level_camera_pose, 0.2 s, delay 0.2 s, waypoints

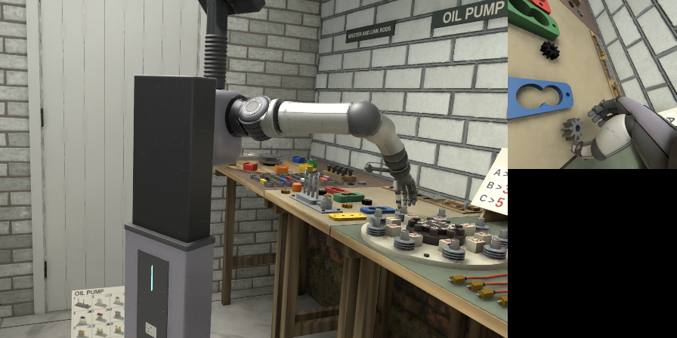R 500 309 1373, 10 99 -9, 65 0 76, 46, tips 13 10 104, 18 69 106, 3 68 105, -11 69 102. Base. Camera 1203, 1 16 99, 100 -6 0
R625577593510599491565500576046t500500500i500500500m500500500r500500500 B500500500

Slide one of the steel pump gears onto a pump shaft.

R625582593510599491565500576046
